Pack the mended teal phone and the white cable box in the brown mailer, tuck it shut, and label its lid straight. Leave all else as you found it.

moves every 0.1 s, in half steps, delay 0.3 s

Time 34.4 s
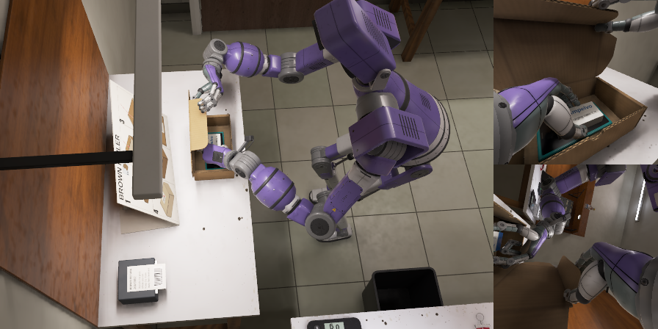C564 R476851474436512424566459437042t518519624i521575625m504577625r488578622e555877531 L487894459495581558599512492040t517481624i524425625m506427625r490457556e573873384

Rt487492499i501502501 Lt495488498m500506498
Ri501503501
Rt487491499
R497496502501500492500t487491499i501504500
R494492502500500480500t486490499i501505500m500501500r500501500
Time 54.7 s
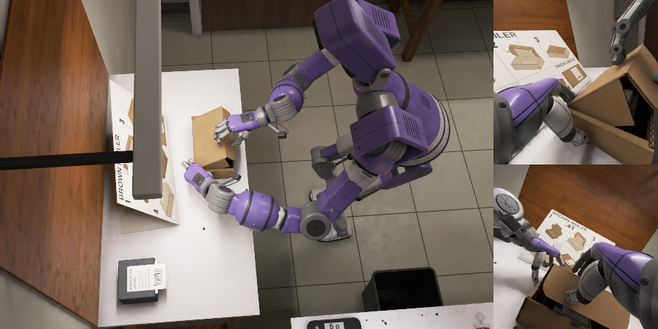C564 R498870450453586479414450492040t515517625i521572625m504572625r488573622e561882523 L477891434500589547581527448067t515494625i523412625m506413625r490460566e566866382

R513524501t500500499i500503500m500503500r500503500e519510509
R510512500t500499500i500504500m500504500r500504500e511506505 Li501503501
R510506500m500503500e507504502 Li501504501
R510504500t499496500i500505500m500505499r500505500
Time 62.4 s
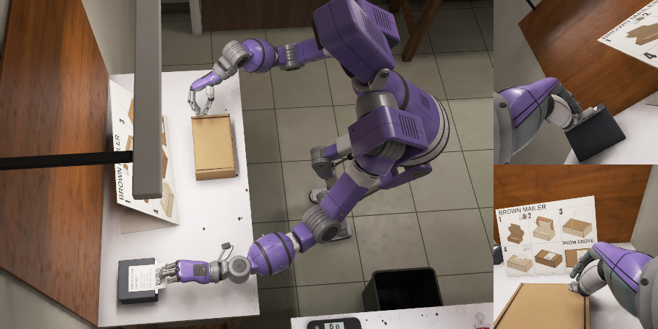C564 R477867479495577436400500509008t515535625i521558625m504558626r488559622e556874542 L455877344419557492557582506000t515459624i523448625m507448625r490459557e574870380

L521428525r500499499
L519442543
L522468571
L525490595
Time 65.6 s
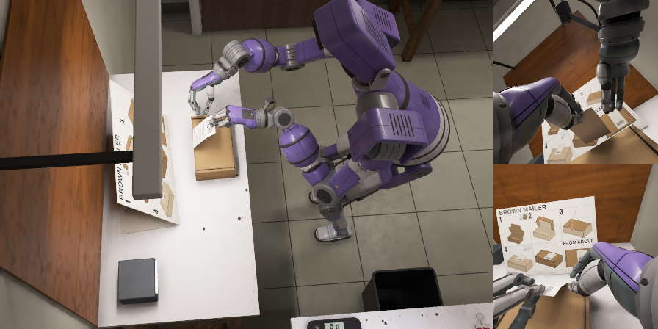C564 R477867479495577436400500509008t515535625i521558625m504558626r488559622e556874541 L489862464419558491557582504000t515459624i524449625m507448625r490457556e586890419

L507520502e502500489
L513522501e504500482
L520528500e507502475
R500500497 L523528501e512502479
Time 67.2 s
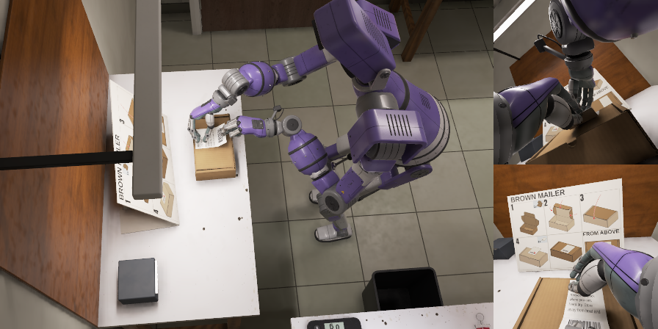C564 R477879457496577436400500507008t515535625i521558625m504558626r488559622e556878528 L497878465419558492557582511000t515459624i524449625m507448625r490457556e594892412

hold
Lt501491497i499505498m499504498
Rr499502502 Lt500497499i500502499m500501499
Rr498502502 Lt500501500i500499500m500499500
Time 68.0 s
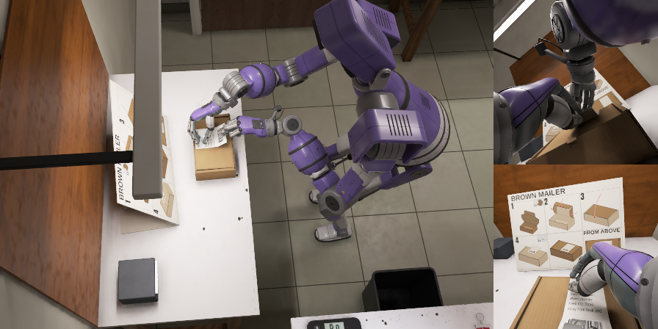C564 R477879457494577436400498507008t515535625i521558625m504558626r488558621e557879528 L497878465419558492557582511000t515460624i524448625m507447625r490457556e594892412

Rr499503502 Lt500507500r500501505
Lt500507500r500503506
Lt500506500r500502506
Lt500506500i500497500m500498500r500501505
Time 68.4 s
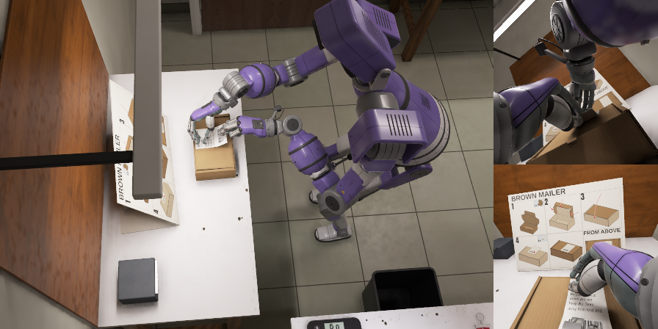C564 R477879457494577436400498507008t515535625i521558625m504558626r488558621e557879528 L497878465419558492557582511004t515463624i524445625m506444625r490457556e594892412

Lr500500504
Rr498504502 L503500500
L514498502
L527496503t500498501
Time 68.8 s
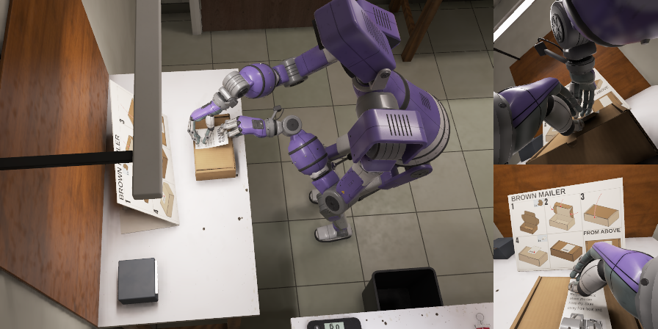C564 R477879457494577436400498507008t515535625i521558625m504558626r488558621e557879528 L497878465419558492557582511016t515471624i524440625m506440625r490460563e594892412

R501516502 L532496504t500496501e515502494
L527498500t500496500
Rr499504503 L512498486
L496500471497500500500
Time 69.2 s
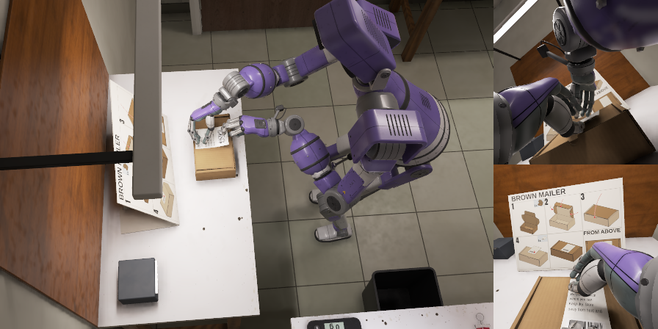C564 R477879457494576436400498507008t515535625i521558625m504558626r487558621e557879528 L501878465419558492557582511019t515472624i524438625m506439625r490460566e596892412

Rr499505503 L484500455
L480500443496502501500
L479500438494502499500
Rr498506502 L480504443e495484446
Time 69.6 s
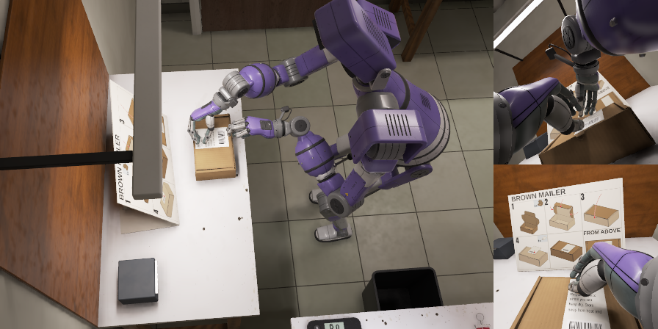C564 R477879457494576436400498507008t515535625i521558625m504558626r488558622e557879528 L503877463419558492557582510016t515469624i524438625m506439625r490460566e598892409

L481516457497500500500
L484526475
Rr498506502 L488530491
L493524498
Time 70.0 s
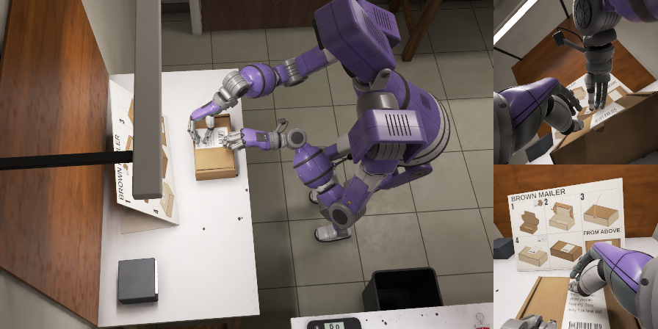C564 R477879457494577436400498507008t515535625i521558625m504558626r488558622e557879528 L500878451419558491557582507016t515469624i524438625m506439625r490460566e598889398

Rr498506502 L494520499499500498500t500503501
Lt500506502
Lt500509503
Rr499504502 Lt500511503
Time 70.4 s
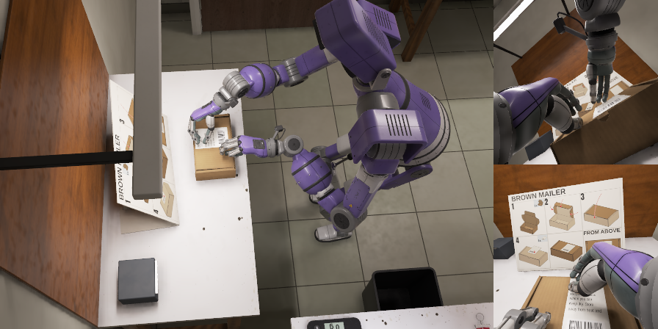C564 R477879457494576436400498507008t515535625i521558625m504558626r487559622e557879528 L498881448418557491557582507010t515463623i524438625m506439625r490460566e598889395

R501516502 Lt500513503
R508514501 Lt500514502
R520512503 Lt500515502
R532512504r499502502 Lt500517502
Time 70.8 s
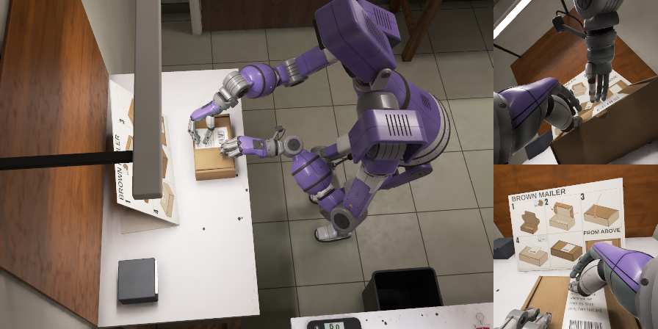C564 R477879457494576436400498507008t515535625i521558625m504558626r487560621e557879528 L498882448419558491557582506008t515461623i524438625m506439625r490460566e598889395

R544514505r499498501e526514518 Lt500517503
R551516505r499495500 Lt500518503
R551516505r499493499 Lt500519503
R550516503 Lt500519503
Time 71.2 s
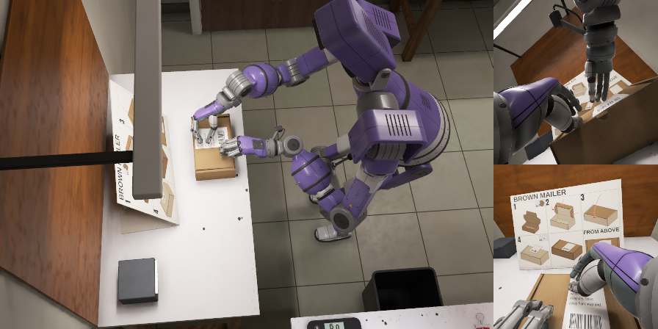C564 R480878458494576436400498507008t515535625i521558625m504558626r487566624e559880529 L497882448419558491557582506010t515463623i524438625m506439625r490460566e598889395

R551518505r499492498 Lt500520503
R551518505r499492498 Lt500521503
R548514505r500494498 Lt500522503
R542512504 Lt500523503
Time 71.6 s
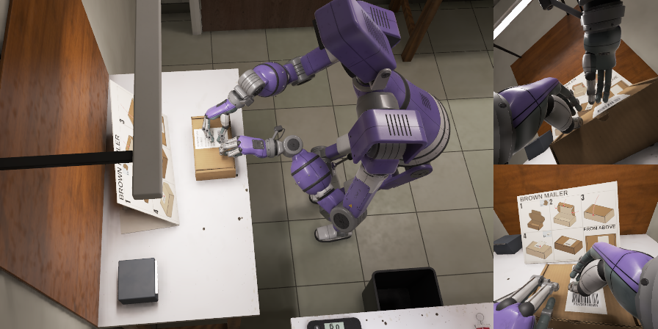C564 R490878459493576436400497507008t515535625i521558625m504558626r487564624e565883532 L497881447419557491557582506011t515464623i524438625m506439625r490460566e598888395

R532506504t500499500i500501500m500501500r500499499 L499514498t500524503m500499501
R518488507r500501500 L499498496t500524502
R504468512500500500500t500498500i500503500m500502500r500504500 L502480489t499527502i500498500m500497500
R491456529499500506500t500497500i500503500m500503500r500506501 L508468477t498526501m500497500
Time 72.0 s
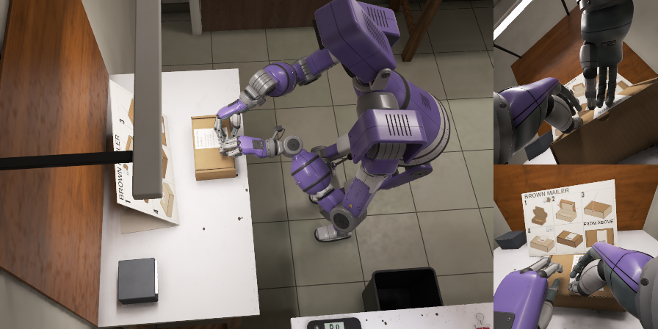C564 R500880460494577436400498507008t515535625i521558625m504558626r487555621e571886535 L497881447419557491557582506012t515465624i524438625m506439625r490460566e598888395

R486460545498500511500t500498500m500502500 L515464467t497520500i500497500m500497500
R483464555499500513500t500496500i500504500m500504500r500506501 L519466461i500496500m500496500e508482457
R483468555499500513500t500498500i500502500m500502500r500503500 L519470461t499497499i500495500m500495500
R483468555498500511500t500495500i500505500m500505500r500506500 L516472461t500486499i500495500
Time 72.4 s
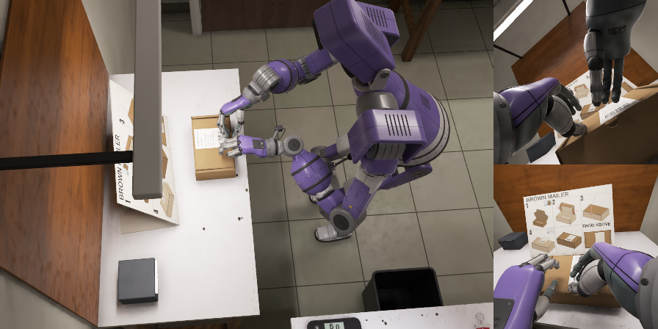C564 R501875463494576436400498507012t515533625i521560625m504560626r487559621e570885536 L498877445419558491557582506031t517483626i524436625m506436625r490460566e598888393

R485470553498500511500t500498500i500502500m500502500r500502500 L517474463t501499499i500495500m500495500
R483468555499500513500t500494500i500506500m500506500r500506500 L517472463t501491500
R483470552499500513500t500498500i500501500m500501500r500501500e508482544 L516476464t500497500i500496500m500496500
R482470553499500513500t500493500i500506500m500506500r500506500e508482544 L514480468t500494500
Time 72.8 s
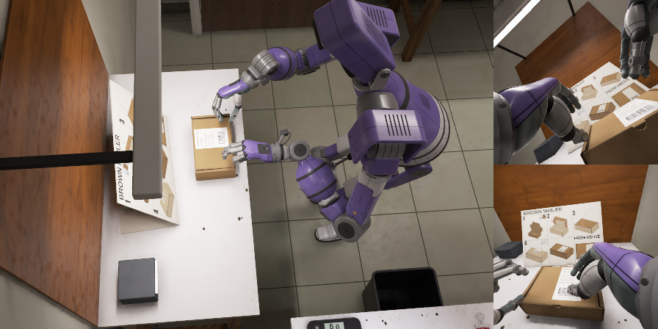C564 R497868474487575435401489507019t515530625i521564625m504564626r487564621e570882544 L502871437419558491557582506042t514488625i524431625m506431625r490460566e600884385

R483472552498500511500t501499500i500501500m500501500r500501500 L509484476
R486476545497500510500t501494500i500506500m500506500r500506500 L505490486
R489480535499500508500
R493488520t500496500
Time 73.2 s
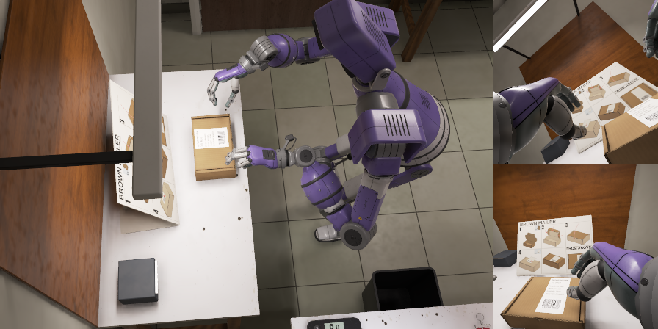C564 R493861485480573435402480507027t514525625i521568625m504568626r487569622e571879553 L505866430419558491557582506040t515482625i524426625m507426625r490460566e603880378

R498496507
hold
hold
hold
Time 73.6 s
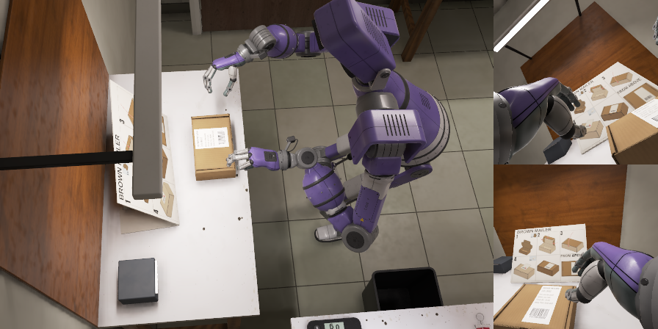C564 R491856492476571434404475507038t515520625i521574625m504574626r487574622e573877558 L506864428419558491557582506040t515481625i524426625m507426625r490460566e603879376

hold
hold
hold
hold
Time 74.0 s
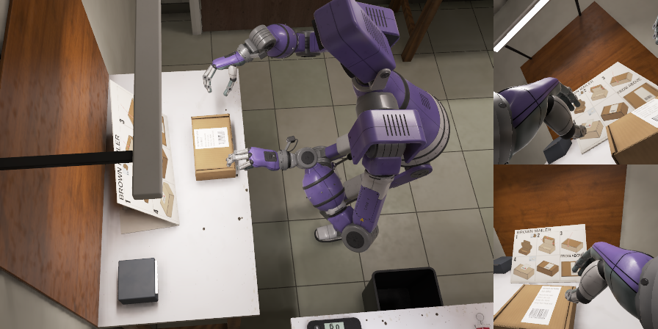C564 R491856492476571434404475507039t515520625i521574625m504574626r487574622e573877558 L506864428419558491557582506040t515481625i524426625m507426625r490460566e603879376

hold
hold
hold
hold
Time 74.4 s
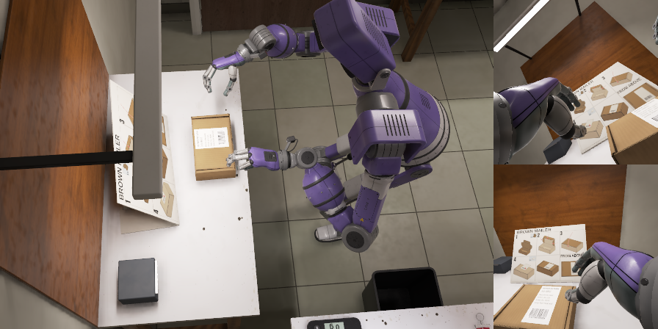C564 R491856492476571434404475507039t515520625i521574625m504574626r487574622e573877558 L506864428419558491557582506040t515481625i524426625m507426625r490460566e603879376

done
